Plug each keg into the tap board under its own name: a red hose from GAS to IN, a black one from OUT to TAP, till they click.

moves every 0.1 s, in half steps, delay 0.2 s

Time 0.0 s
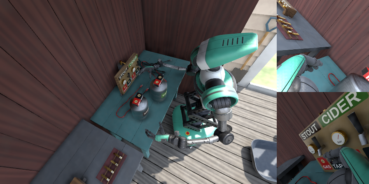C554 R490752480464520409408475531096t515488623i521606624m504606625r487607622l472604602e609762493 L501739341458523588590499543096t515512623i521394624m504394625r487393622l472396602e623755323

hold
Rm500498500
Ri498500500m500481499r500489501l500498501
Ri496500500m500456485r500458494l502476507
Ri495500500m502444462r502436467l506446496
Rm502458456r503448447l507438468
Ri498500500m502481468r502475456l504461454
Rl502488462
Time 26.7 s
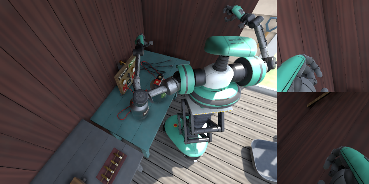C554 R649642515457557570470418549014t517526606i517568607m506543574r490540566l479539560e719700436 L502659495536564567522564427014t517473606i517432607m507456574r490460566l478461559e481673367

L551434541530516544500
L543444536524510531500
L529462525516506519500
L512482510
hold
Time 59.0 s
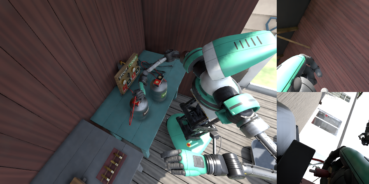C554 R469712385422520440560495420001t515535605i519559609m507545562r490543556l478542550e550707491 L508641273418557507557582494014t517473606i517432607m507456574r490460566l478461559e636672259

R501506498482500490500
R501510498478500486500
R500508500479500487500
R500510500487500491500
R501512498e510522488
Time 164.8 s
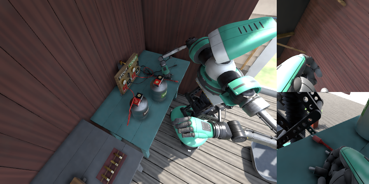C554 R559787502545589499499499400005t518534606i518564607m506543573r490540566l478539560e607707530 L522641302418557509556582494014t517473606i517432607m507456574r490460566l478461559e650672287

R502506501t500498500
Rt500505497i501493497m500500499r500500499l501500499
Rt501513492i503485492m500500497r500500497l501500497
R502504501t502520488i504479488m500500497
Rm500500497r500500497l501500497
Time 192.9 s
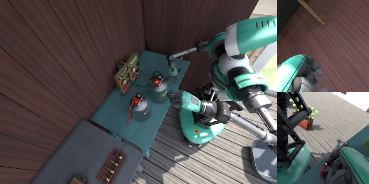C554 R571771479531595498496500400003t518534606i518559607m507545562r490543555l478542550e633721530 L522641337423557529553582480014t517473606i517432607m507456574r490460566l478461559e642672289

R503516503500482500500m500500501r500500501l501499501
R505522504500474500500
R505522507500470500500
R505524507499470502500t504512494i497488492
R506526508500470500500t504515492i497486490
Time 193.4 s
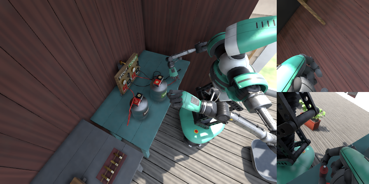C554 R572775480531595504512500401003t516533606i524558607m507545562r490544556l478542551e629722528 L522641337423557529553582480014t517473606i517432607m507456574r490460566l478461559e642672289

R511534509500470500500t504517491i498484489
R512540513500472500500t504520489i499482487
R511540515502476501500t505522487i502479485
R510534513500482500500t505524485i505478484
R506520508501490498500t504523486i504480486
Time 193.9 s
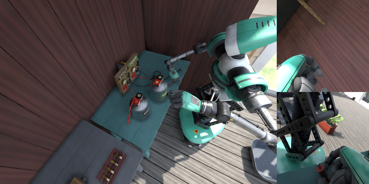C554 R575783483528595511536500407003t518534606i519558606m507545562r490544556l478542551e626724526 L522641337423557529553582480014t517473606i517432607m507456574r490460566l478461559e642672289

Rt504523486
Ri504480487
Rt503518490i503484490
Rt503515493i503486493
Rt501505498i500495498
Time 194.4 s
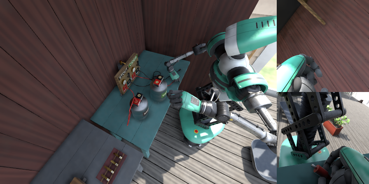C554 R575786484528595512541500409003t518534606i519558606m507545562r490544556l478542551e625724525 L522641337423557529553582480014t517473606i517432607m507456574r490460566l478461559e642672289

Rt500499500i500499500
Ri500500499
Rt500498499i500501499
Rt500498499i500501499
Rt500494500i500505500m500499502r500499501l500499501
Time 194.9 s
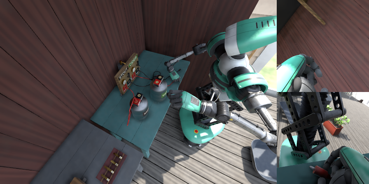C554 R575786484528595512540500409006t518532606i518560607m507545562r490544556l478542551e625724525 L522641337423557529553582480014t517473606i517432607m507456574r490460566l478461559e642672289

Rt499493501i499507501m500498506r500498505
Rt500495501i499507501m500498507r500499504l501498505
Rt500499500i499503500m500499507r500498506l500499504
Rt500501500i500501500m500500506r500500504l501499506
R500500500502498494500
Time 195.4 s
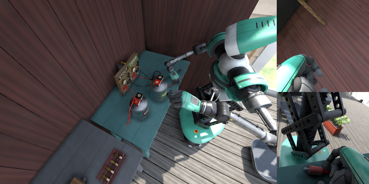C554 R575786484528595512540500408016t517525606i517568607m507543569r490542561l478540555e625724525 L522641337423557529553582480014t517473606i517432607m507456574r490460566l478461559e642672289

R502500501506498487500m500500503r500500502l501499503
R502502501508496481500
R503502500508496481500r500499501l500500501e468498491
Rr500499501l500500501
Rr500499501
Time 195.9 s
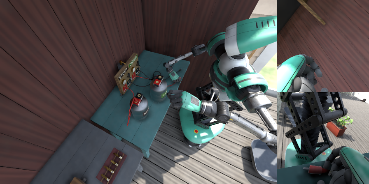C554 R576786485538591518543500410014t517526606i517568607m507543574r490541564l479539559e620725523 L522642337423557529553582480014t517473606i517432607m507456574r490460566l478461559e642672289

Rr500499501
Rr500500501
R500500500501498498500
R504500501501488498500e489490504
R511502502500476500500e482482508
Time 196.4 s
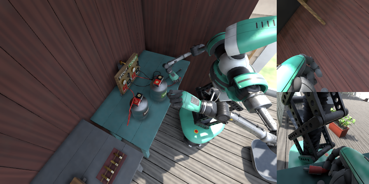C554 R576786485539590519543500410014t517526606i517568607m507543574r490540566l479539560e619724523 L522641337423557529553582480014t517473606i517432607m507456574r490460566l478461559e642672289

R515502505500468500500e481480510
R516502503500468500500e482484506
R510500503500480500500e489490504
R504500501e496496502
hold
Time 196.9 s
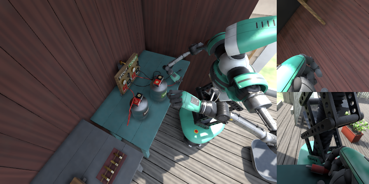C554 R579786486534590528562500422014t517526606i517568607m507543574r490540566l479539560e615720524 L522641337423557529553582480014t517473606i517432607m507456574r490460566l478461559e642672289

hold
hold
hold
hold
Rt499495500i499505500
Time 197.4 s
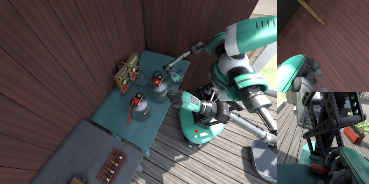C554 R579786486534590528562500422014t517526606i517568607m507543574r490540566l479539560e615720525 L522641337423557529553582480014t517473606i517432607m507456574r490460566l478461559e642672289

Rt499492501i499507501
Rt499493500i499507500
hold
hold
hold
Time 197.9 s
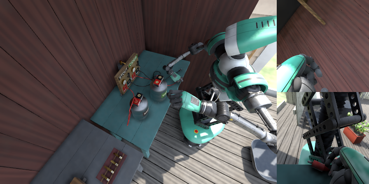C554 R579786486534590528562500422025t516519607i516575607m507543574r490540566l479539560e615720524 L522641337423557529553582480014t517473606i517432607m507456574r490460566l478461559e642672289

hold
hold
Rt500504500i500496500 L504502501506506490500
Rt501505500 L510508506513514479500
Ri501495500 L527522518521522466500
Ri501495500 L543540529526528457500
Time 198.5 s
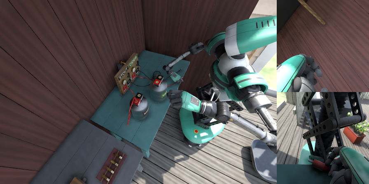C554 R579786486534590527562500422024t516520607i516574607m507543574r490540566l479539560e615720524 L523642337426559532556580480014t517473606i517432607m507456574r490460566l478461559e641672289

L560556544528534452500
L570568557526536451500
Rt500502499i501495499 L573578565523536454500
Rt501512495i502486494m500500497r500500497l500500498 L572584570521534457500
Rt502521491i504480489l501500497 L568588574518532460500
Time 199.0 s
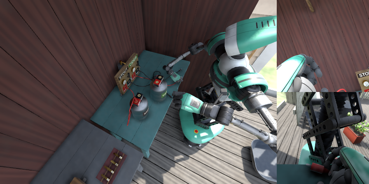C554 R579786486534590527562500422017t517524606i517568607m507543574r490540566l479539560e615720525 L537655348464570561578559478014t517473606i517432607m507456574r490460566l478461559e646673290

Rt502517494i503484493m500500497r500500497 L566590577513532464500
Rt499493504i498511505m500500502r500500502l500500502 L561592579509530468500
Rt499486506i497517508r500500502l500500502 L557594581508528472500
Rt499488505i496518508 L555594584505526475500
Ri498508502r500500501l500500501 L551594585501526477500
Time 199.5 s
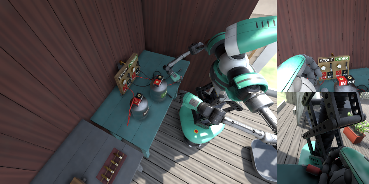C554 R579786486534590527562500422000t518535604i520557603m507543572r490540564l479539558e615720525 L556678368504566575585537462014t517473606i517432607m507456574r490460566l478461559e649673290

Ri499501500 L546596587497524482500
R499500502i500498500 L542598589496520486500
Ri500498500 L538596591493518489500
L533596591491516492500
Ri500499500 L526598593487514494500
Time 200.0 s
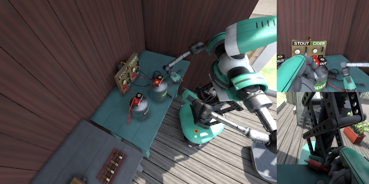C554 R579787486534590528562500422014t517526607i517568608m507543574r490540566l479539560e615720525 L569702390531563571580523445014t517473606i517432607m507456574r490460566l478461559e636674289

L522598595485512495500e388528523
R499500502 L516592592484510500500
L510586587483508504500
R496498505 L505580580483506504500
R496498505 L500572574483504504500
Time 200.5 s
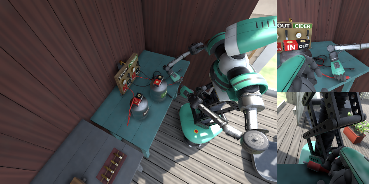C554 R579787486534590528562500422014t517526607i517567608m507543574r490540566l479539560e615720524 L575727413542569559574513434014t517473606i517432607m507456574r490460566l478461559e608681296

R496500505 L493570570482502506500
R496500505 L486574575482500508500
R496498505 L481582584479498509500
R496498505 L475588594478498510500
R496498505 L466590598478496510500
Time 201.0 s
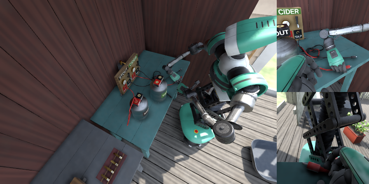C554 R578786487534590527562500422014t517526607i517567608m507543574r490540566l479539560e615720524 L575746432541578547570505429014t517473606i517432607m507456574r490460566l478461559e585690314

R495500506 L458590598484496510500
R495500506 L449588596489496507500e466550616
R496498505 L445582589e475536613
R497498503 L450562571e486524590
L462540547e495518561
